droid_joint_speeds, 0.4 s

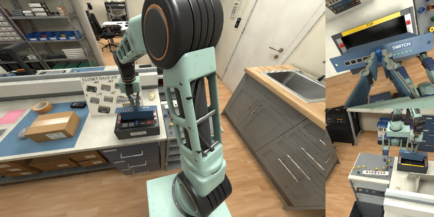R joints -18 21 5 98 -2 61 -149, 480 182 215, 0 0 -100, -12 -99 0, 11. Torso joints 399. Base. Camera -1 119 676, 67 -14 -72, -21 -98 0

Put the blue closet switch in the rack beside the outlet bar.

[-0.01, 0.17, 0.03, 0.11, -0.04, -0.28, -0.03, 1.00, 0.000, 0.000, 0.000, 0.000]
